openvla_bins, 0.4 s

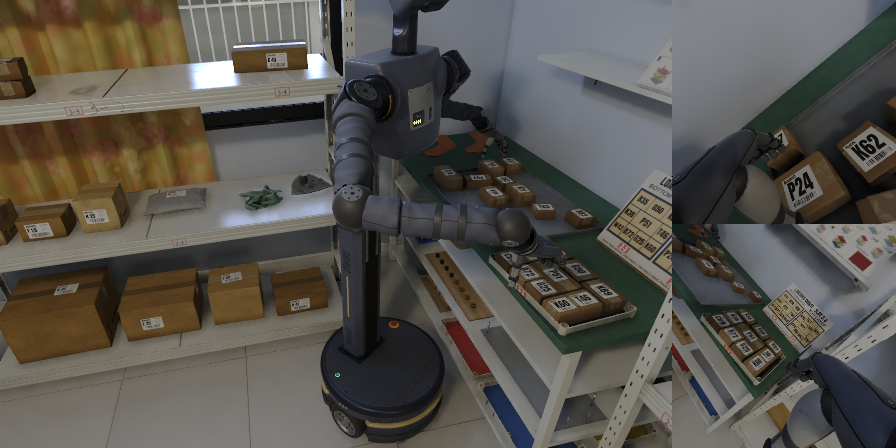R 443 111 1023, 15 80 58, 82 -43 38, 96, tips 15 -12 123, 21 106 124, 4 106 125, -13 107 122, -28 104 102. L 726 -319 2052, 4 85 52, -98 14 -15, 85, tips 15 3 125, 21 -97 125, 4 -97 126, -12 -97 122, -28 -98 106. Base. Camera 940, -4 -85 -52

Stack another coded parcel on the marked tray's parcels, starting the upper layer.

128 128 128 128 128 128 255 128 128 128 128 128 128 128 128 128 128 128 128 128 128 128 130 155 145 128 128 128 226 128 128 128 128 128 128 128 128 128 128 128 128 128 128 128 128 128 128
